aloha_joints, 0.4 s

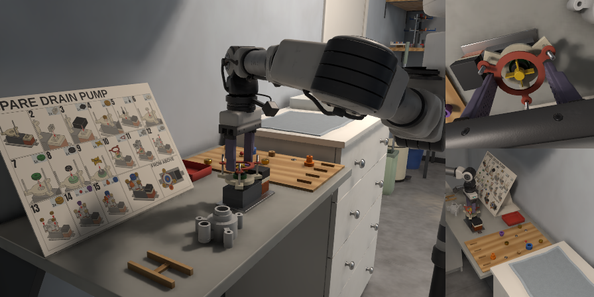R joints -69 107 79 126 71 89 -41, 615 17 104, 1 1 -100, 30 95 1, 67. Torso joints 614. Base. Camera 419 858 363, 26 -93 -26, -96 -27 1
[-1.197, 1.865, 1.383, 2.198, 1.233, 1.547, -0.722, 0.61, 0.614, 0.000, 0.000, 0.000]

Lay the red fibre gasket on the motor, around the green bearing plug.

[-1.191, 1.841, 1.437, 2.219, 1.285, 1.512, -0.737, 0.53, 0.614, 0.000, 0.000, 0.000]
